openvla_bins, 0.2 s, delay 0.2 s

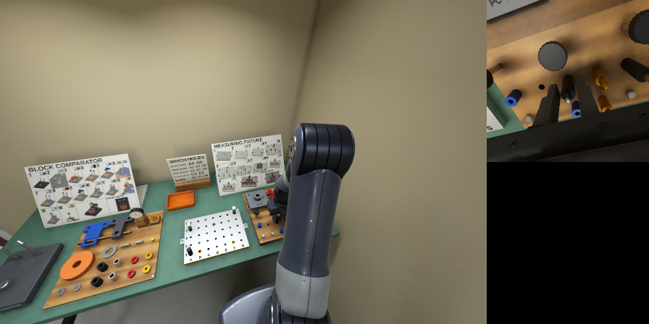R 160 264 758, -1 79 61, 97 -15 21, 26. Base. Camera 706, 0 -79 -61

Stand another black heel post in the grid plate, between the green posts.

128 128 128 128 128 128 59 128 128 128
